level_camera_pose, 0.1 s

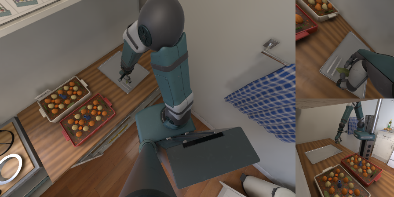R -156 665 405, 19 96 -19, -67 27 70, 11, tips 17 27 107, 18 63 108, 7 44 68. Base. Camera 790, 0 93 36, 100 0 0
R461666351519596481433527570011t500500500i500500500m500500500 B500500500

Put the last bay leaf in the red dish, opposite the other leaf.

R458666347528595483426532559009t500500499i500498500m500500501
